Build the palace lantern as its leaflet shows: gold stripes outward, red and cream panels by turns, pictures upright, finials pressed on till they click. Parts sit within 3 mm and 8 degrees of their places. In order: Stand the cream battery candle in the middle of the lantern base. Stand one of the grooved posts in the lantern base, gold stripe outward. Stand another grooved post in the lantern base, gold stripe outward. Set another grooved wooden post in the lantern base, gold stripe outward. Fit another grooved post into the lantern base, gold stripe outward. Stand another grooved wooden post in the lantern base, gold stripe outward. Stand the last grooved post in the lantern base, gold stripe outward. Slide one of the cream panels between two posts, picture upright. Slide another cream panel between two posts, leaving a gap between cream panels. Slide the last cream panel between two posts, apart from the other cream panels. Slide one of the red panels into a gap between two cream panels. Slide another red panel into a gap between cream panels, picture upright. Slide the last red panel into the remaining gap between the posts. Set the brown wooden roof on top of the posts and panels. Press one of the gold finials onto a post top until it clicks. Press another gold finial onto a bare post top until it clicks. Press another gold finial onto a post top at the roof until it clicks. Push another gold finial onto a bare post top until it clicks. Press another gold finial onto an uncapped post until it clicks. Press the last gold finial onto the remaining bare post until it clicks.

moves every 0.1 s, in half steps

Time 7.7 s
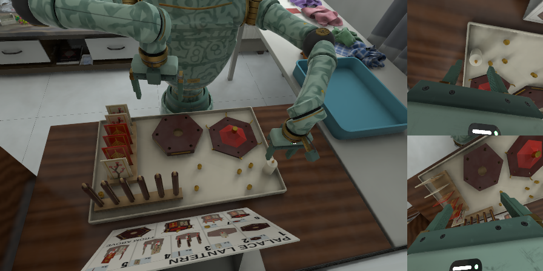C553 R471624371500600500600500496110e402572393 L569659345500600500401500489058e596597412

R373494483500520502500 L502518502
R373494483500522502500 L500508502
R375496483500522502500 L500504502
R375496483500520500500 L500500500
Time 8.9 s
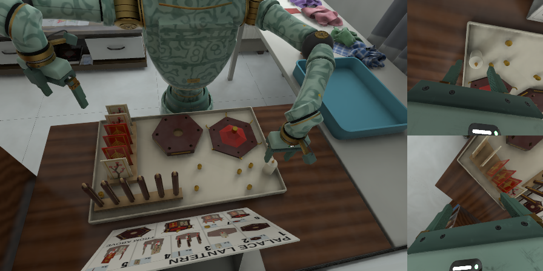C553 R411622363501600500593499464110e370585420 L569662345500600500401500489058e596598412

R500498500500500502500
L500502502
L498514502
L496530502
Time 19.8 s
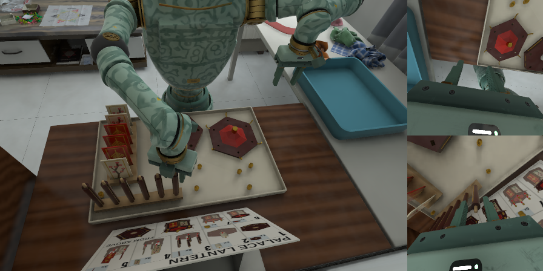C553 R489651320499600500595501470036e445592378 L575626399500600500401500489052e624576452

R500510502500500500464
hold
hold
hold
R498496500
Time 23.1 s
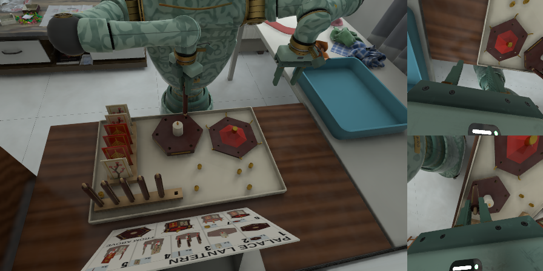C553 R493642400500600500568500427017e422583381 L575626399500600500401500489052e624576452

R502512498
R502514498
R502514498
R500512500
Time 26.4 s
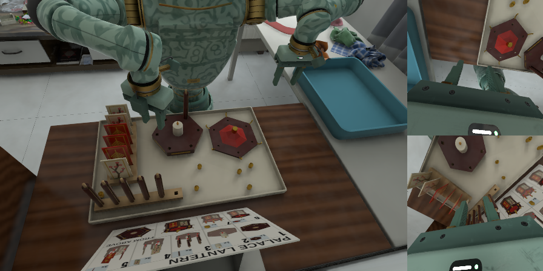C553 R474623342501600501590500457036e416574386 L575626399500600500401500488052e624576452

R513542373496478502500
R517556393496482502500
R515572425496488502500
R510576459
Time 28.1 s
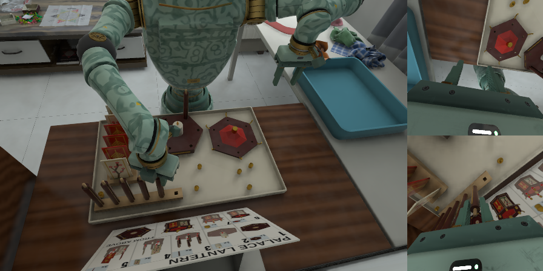C553 R478653318500600500595500470021e437592378 L575626399500600500401500488052e624576452

hold
R500496502
R500478502
R500454502
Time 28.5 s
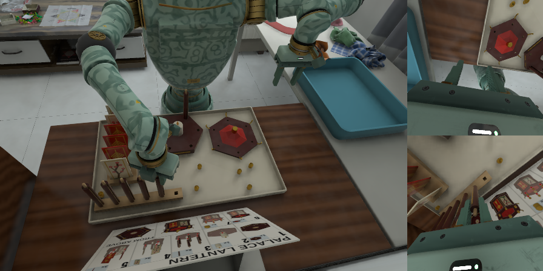C553 R478650318500600500595500470017e437591378 L575626399500600500401500489052e624576452

R500432502
R502422504500502500500
R510432525500512500500
R522450552500528500500
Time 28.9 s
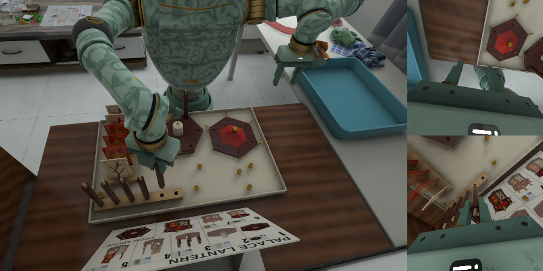C553 R479636321500600499593500464017e437584379 L575626399500600500401500489052e624576452

R533468583502552500500
R543478608502572500500
R550486621502584500500e461490507
R551492623502590498500e476500502
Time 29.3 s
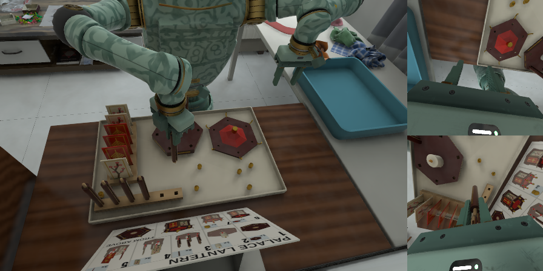C553 R487632339499600499569500428017e428578382 L575626399500600500401500489052e624576452

R551496623502592498500e488508499
R549500623502590500500
R549506625504590500500
R549512623504588498500
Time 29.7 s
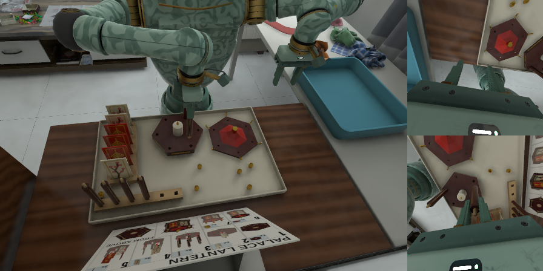C553 R499633367499600499504499400017e427580381 L575626399500600500401500488052e624576452

R546520611502574500500
R540528596502556500500
R527536563502532500500
R511538529500514498500
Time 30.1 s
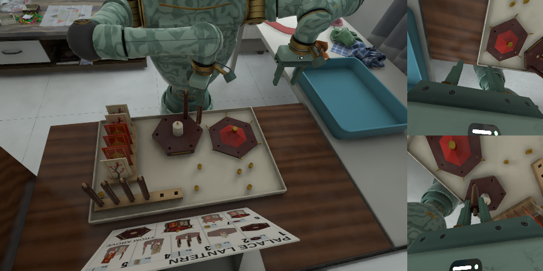C553 R506639384499600500470500405017e433585379 L575626399500600500401500489052e624576452

R503532510
R500520502
hold
hold
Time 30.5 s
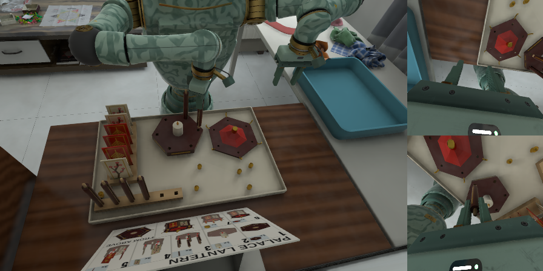C553 R506642384500600500469500405017e433589379 L575626399500600500401500488052e624576452

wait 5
R500506502
R500514504
R500518504
R498516502
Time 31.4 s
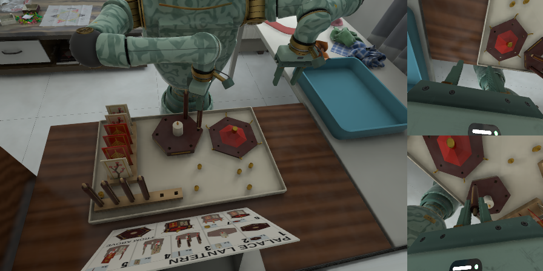C553 R506644384500600500469500405017e433590378 L575626399500600500401500488052e624576452

R498514500
R500512500500500500500
R500512500
R500512500
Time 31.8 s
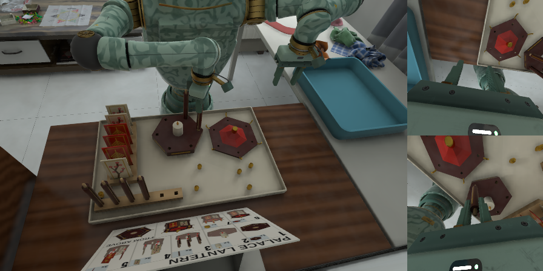C553 R506648384500600500470500405017e433592378 L575626399500600500401500489052e624576452

R500514502
R500516502
R500512502
hold
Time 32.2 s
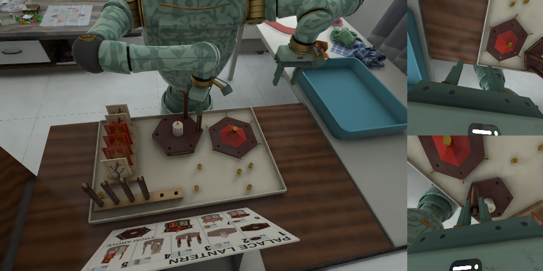C553 R506651384500600500470500405017e434594378 L575626399500600500401500489052e624576452

R498502500
hold
hold
R500502502
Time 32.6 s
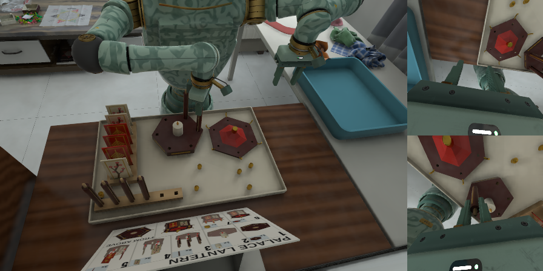C553 R506651384500600500470500405017e433594378 L575626399500600500401500489052e624576452

R500502502500500502515
hold
hold
hold
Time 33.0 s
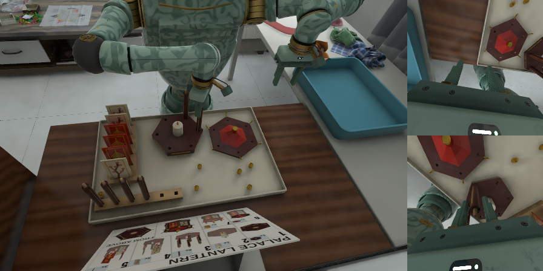C553 R506651384499600500470500405032e434594378 L575626399500600500401500489052e624576452

R500494500
R500474500
R500448502
R500414502
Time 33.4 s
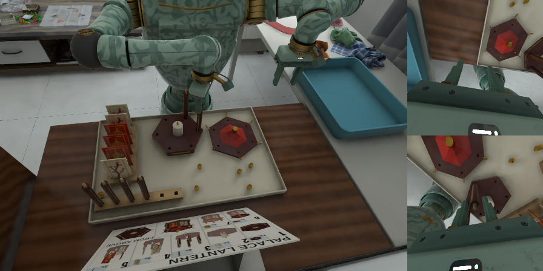C553 R506644384499600500469500405032e434590378 L575626399500600500401500489052e624576452

R498392500
R495388493500494500500
R488402479500486500504e488444517
R471424447500468500500
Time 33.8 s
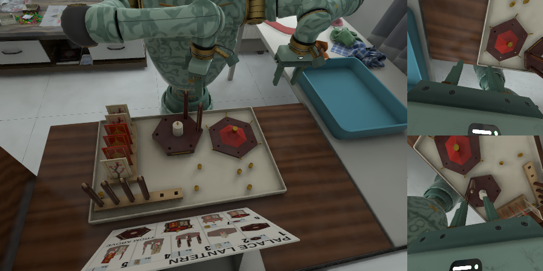C553 R504623381500600500476500403036e433577381 L575626399500600500401500488052e624576452

R453448418500450500500
R441472398500436500500
R437488394500428500500
R437500392498426500500
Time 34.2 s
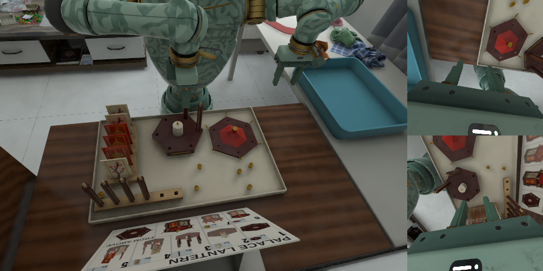C553 R494617363500600501516501401036e425572384 L575626399500600500401500489052e624576452

R437508390498424500500
R435516390498424500500
R435522390498424500500
R437532392498424500500
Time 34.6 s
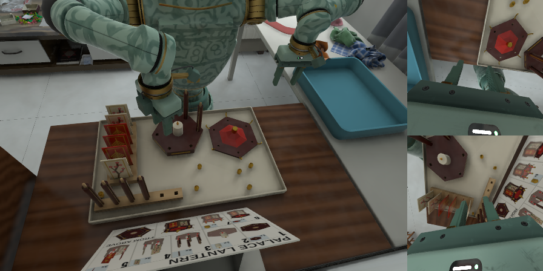C553 R479621338500600501570501428036e423572384 L575626399500600500401500489052e624576452

R441540394496426500500
R445556401496434500500
R450568411496444502500
R465576441498462502500
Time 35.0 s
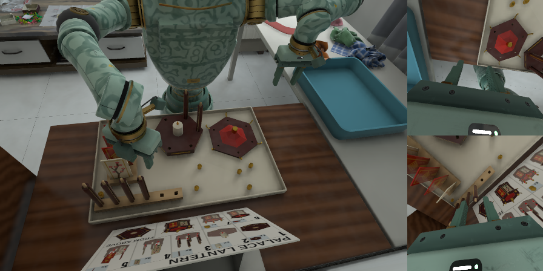C553 R468632318500600501594500465036e429580381 L575626399500600500401500488052e624576452

R481576468498480502500
R493572487
R498564496
R500554500
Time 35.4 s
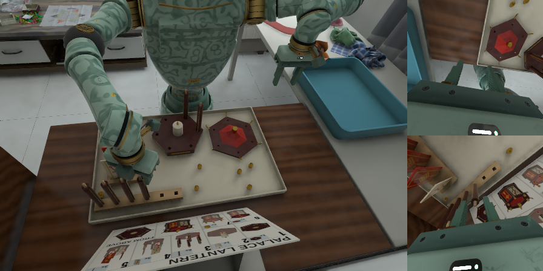C553 R466647316500600501595500470036e430588379 L575626399500600500401500489052e624576452

R500546502
R500532502
R500518500
hold
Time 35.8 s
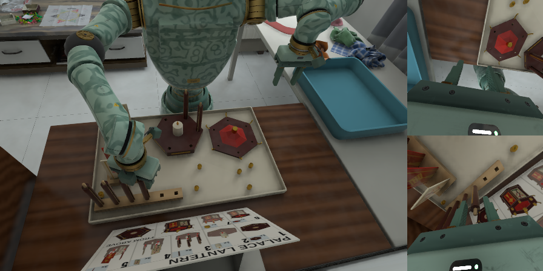C553 R466653316500600500595500470036e430592378 L575626399500600500401500488052e624576452

R500502502
hold
hold
R500498500500500500464
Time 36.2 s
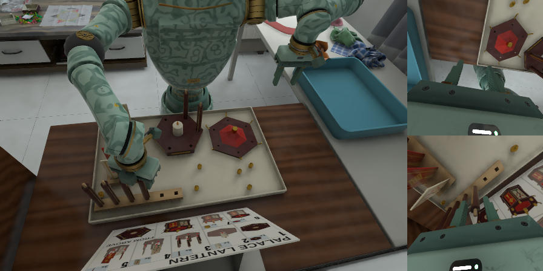C553 R466653316500600500595500470036e429592378 L575626399500600500401500489052e624576452

hold
hold
hold
R500494502
